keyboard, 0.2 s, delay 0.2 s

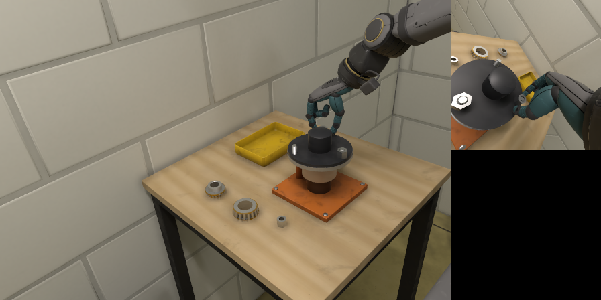R 165 376 680, 1 100 -1, -86 1 51, 15, tips 13 21 105, 13 58 106, 5 37 57. Base. Camera 504, -6 51 86, 99 12 0

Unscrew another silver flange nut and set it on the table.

> s1 e15 middle 0 0 2
